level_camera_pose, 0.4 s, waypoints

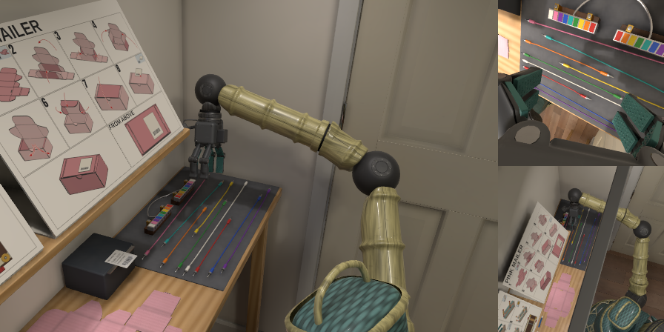R -79 634 1090, -1 94 -35, 28 33 90, 112. Base. Camera 763, 3 48 88, 100 -6 0
R480658523499594465528533590112 B500500500

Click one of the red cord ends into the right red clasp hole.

R468667532491579440523560576112
